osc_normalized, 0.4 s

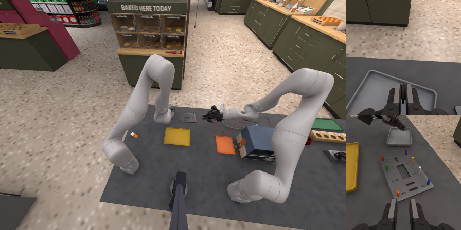R 520 -111 87, 12 81 -57, 99 -15 0, 16. L 551 198 61, 77 8 -63, 15 -99 5, 6. Camera -86 17 820, 61 14 -78, 22 -98 0

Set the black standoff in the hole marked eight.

[0.000, 0.000, 0.000, 0.000, 0.000, 0.000, 0.63, -0.018, -0.127, 0.066, -0.078, 0.000, -0.356, 0.84]
